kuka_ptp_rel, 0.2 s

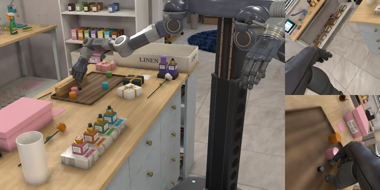R joints 56 67 64 28 -17 -90 -130, 398 -684 53, 20 -21 -96, 77 64 2, 12, tips 15 28 124, 15 66 125, 6 43 75, -10 40 66, -21 39 59. L joints 92 78 -43 113 86 -102 13, 356 399 350, 0 0 -100, -100 0 0, 96, tips 15 12 123, 21 -106 124, 4 -106 125, -13 -107 122, -28 -104 102. Torso joints 693. Base. Camera 1259 902 737, -59 -70 -40, -75 66 -3

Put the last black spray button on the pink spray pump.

R: PTP_REL {A1 -0.19, A2 -0.13, A3 0.05, A4 0.25, A5 0.04, A6 -0.03, A7 -0.04}
R: GRIP(11.3)
